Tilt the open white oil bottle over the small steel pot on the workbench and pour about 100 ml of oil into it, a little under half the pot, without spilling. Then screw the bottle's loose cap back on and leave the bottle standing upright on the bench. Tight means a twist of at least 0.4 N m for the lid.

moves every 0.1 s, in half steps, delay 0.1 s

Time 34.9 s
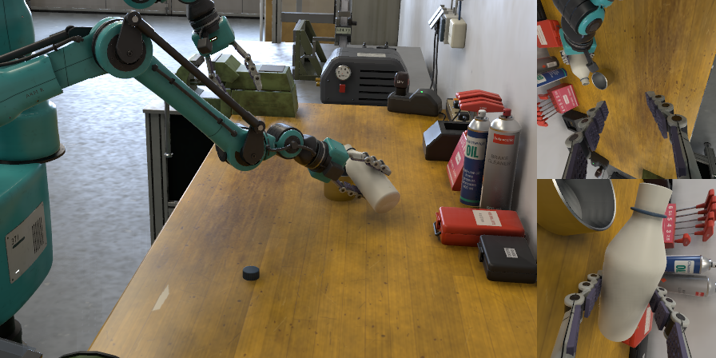C521 R564656652581547534552415493064e436569592 L489606668545589510411545497062e367506640

R501488492461500478500
R499478494468500481500
R499476496476500486500
R498480498483500491500
R498484500489500494500
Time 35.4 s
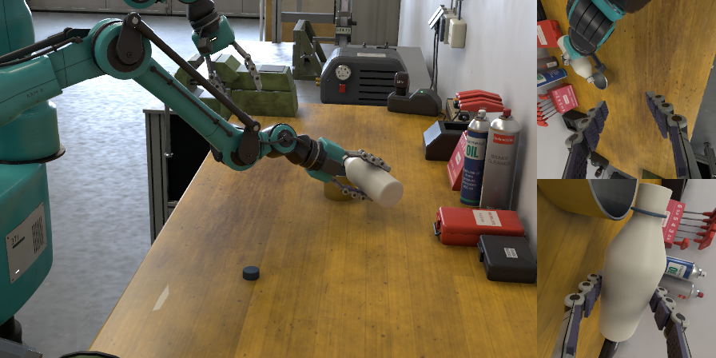C521 R564654652587544524542410512064e434569594 L489606668545589510411545497062e367506640

hold
R496490499496500497500
hold
R496492497
R498492498498500498500
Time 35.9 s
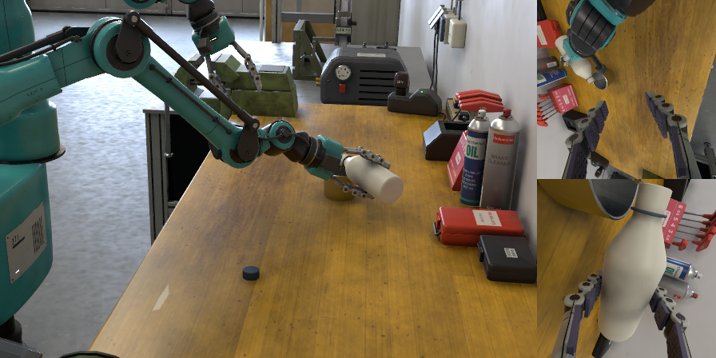C521 R564653652587543522541410515064e434569595 L489606668545589510411545497062e367506640

hold
hold
hold
hold
hold
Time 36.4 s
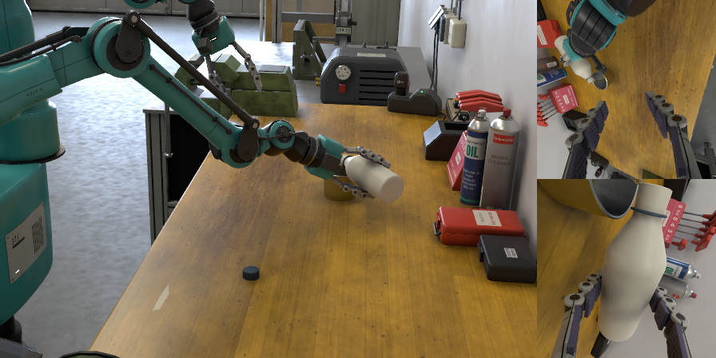C521 R564652652588543522540410515064e434569595 L489606668545589510411545497062e367506640

hold
R496492497
R496492497500502498500
R496492497498502498500
R496492499
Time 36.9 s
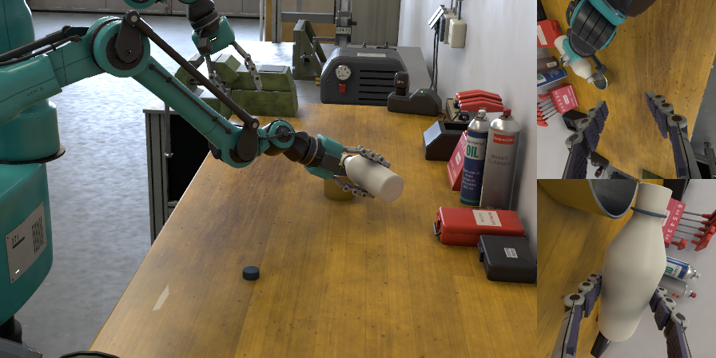C521 R564652651588542522540409515064e434569595 L489606668545589510411545497062e367506640

hold
R498492500
R498492500498500500500
hold
R498494498498500498500
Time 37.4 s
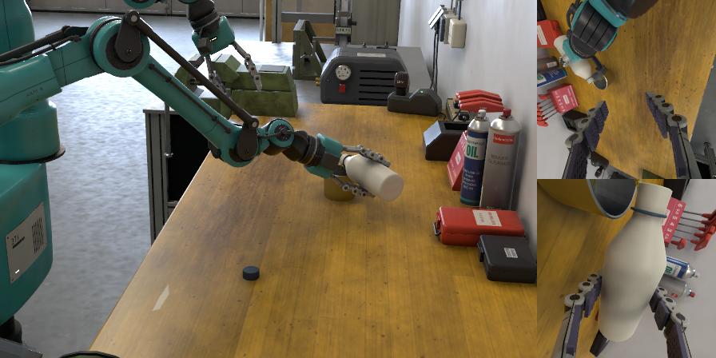C521 R564652652588542521539410516064e434569595 L489606668545589510411545497062e367506640

R496494497
hold
hold
hold
R498494500
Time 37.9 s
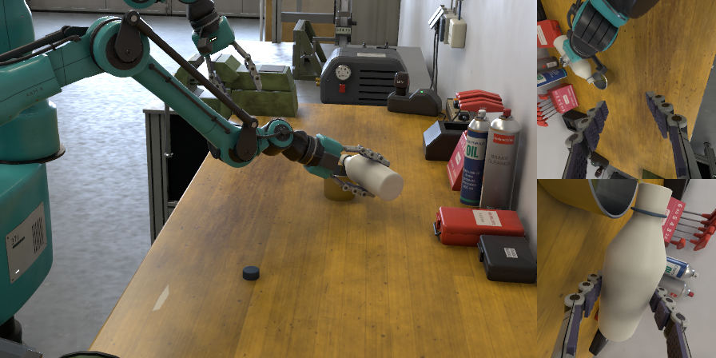C521 R564652652589541521539409517064e434569595 L489606668545589510411545497062e367506640

hold
R498492500498498500500
R498490500494498499500
hold
R498490498496498497500
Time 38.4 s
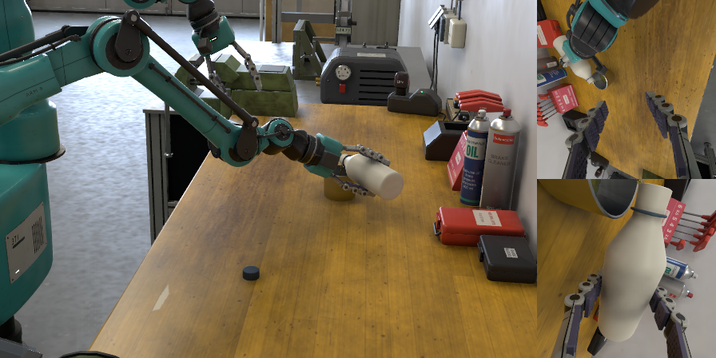C521 R564651652589542520538410519064e433568595 L489606668545589510411545497062e367506640

R498490498496500497500
hold
hold
R496492499
R496492499498500498500
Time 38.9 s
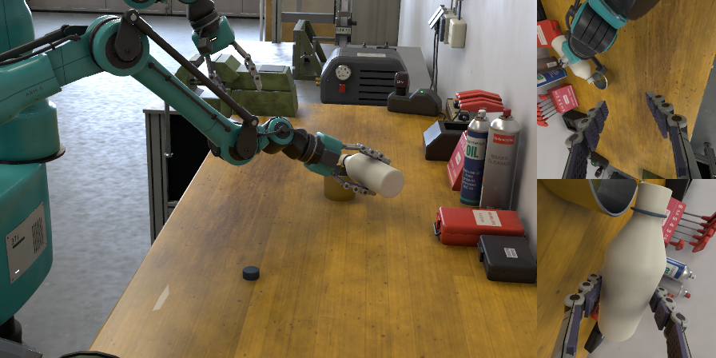C521 R564650652589541520537410521064e433568595 L489606668545589510411545497062e367506640

hold
hold
hold
R498494500498500500500
R498492500
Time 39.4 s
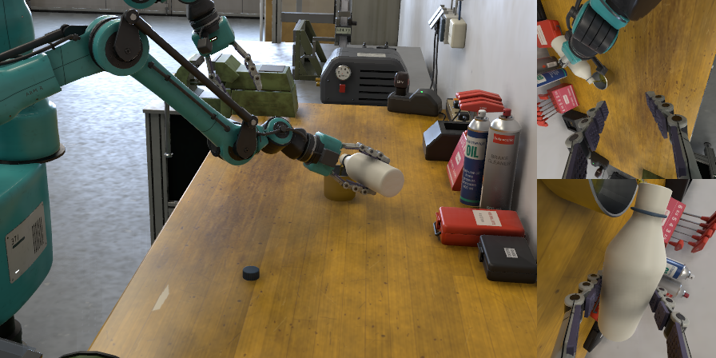C521 R564650652589541520537409521064e433568596 L489606668545589510411545497062e367506640

hold
R496492497498500498500
hold
R496492497498500498500
hold
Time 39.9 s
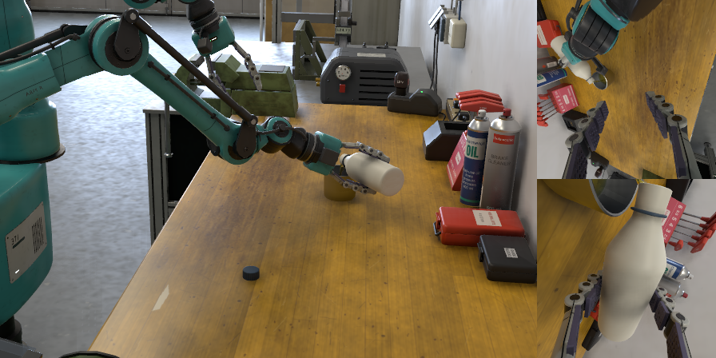C521 R564650652590540519536409523064e433568596 L489606668545589510411545497062e367506640

hold
R498500500504500503500
R498506498511500506500
R498518498521500511500
R498528498532500517500
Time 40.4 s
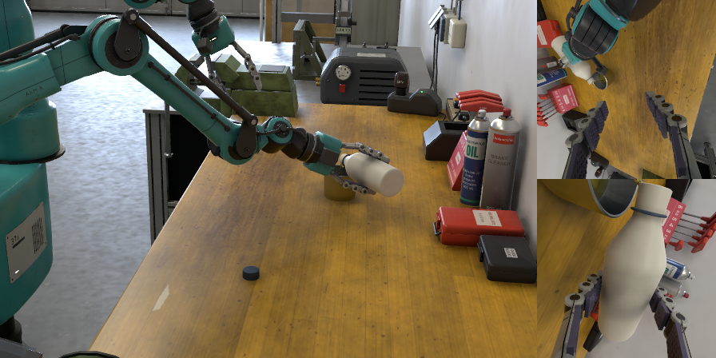C521 R564650652589541520537409520064e433568596 L489606668545589510411545497062e367506640

R496530499539500522500
R496526501543500522500
R493510503541500522500
R493494505539498522500
R493484505532498517500
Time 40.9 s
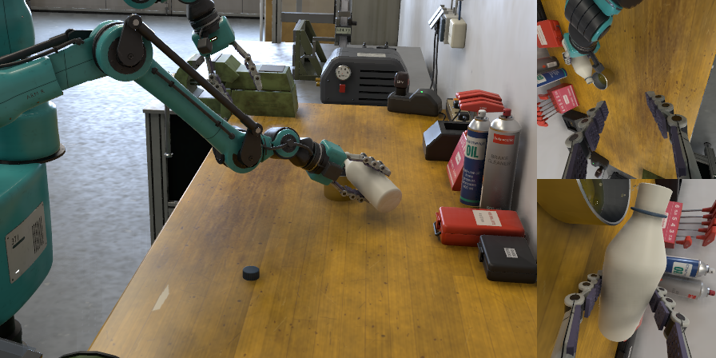C521 R563656653582547532551414495064e435569592 L489606667545589510411545497062e367506640

R495484503522500513500
R496488501513500508500
hold
hold
hold
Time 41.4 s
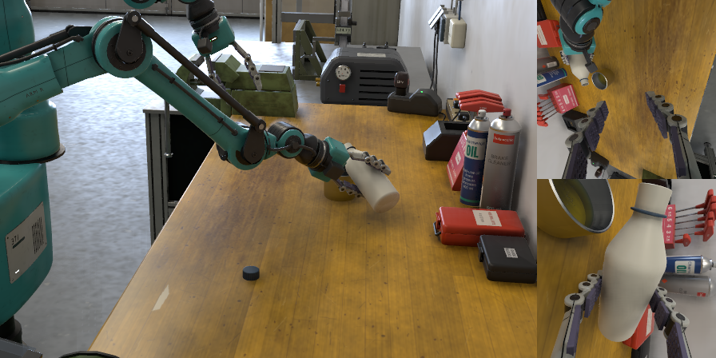C521 R563655653579549538557419486064e436568591 L489606668545589510411545497062e367506640

hold
R498494500500500498500
hold
hold
R495490493502500500500
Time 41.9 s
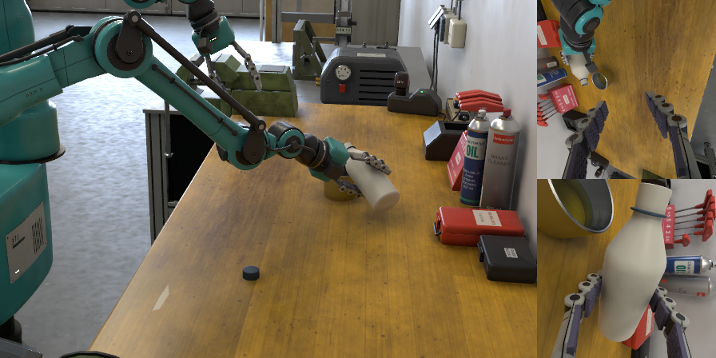C521 R563654653579548538556418486064e436568591 L489606668545589510411545497062e367506640

R490484484508500503500
R483472465517500511500
R474460444526498516500
R463450418537498524500 L497498492500500502500
R454444396545496527500 L499500482
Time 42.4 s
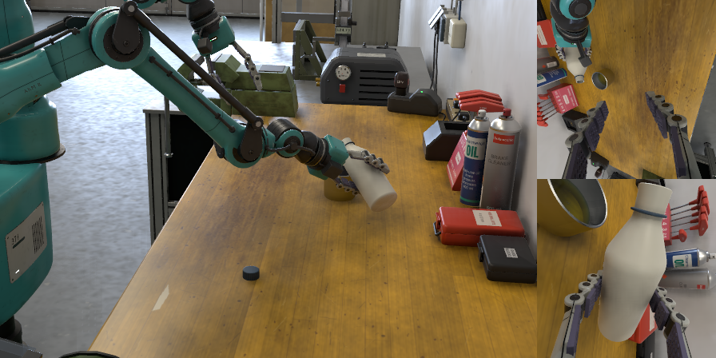C521 R560650647575549543562425477063e435560585 L489606667545589510411545497062e367506640

R447446381552496532500 L500506462497498506500
R442452372554496532500 L501514437497496508500
R440464368556496532500 L503522409494494511500
R439474366556496532500 L506528388494492513500
R439484364558496533500 L507532372494492515500
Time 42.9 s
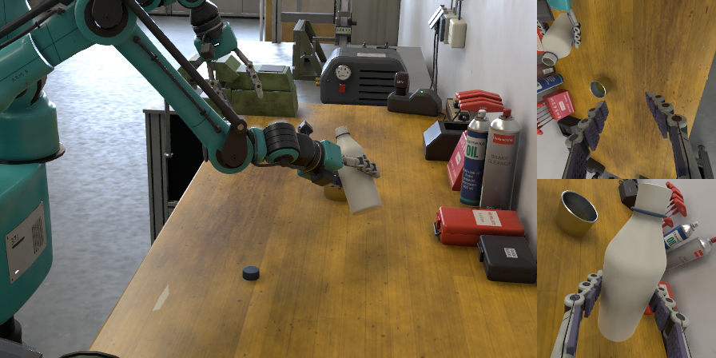C521 R551643625565547560575449458063e434549571 L489609657540591509409541494062e369506641

R439488364558494531500 L508534362494492515500
R439490364556494530500 L509534358492492515500
R439492362554494530500 L507534357491490517500
R437494362549494527500 L507534357491490517500
R438494360539494522500 L507534357491490517500
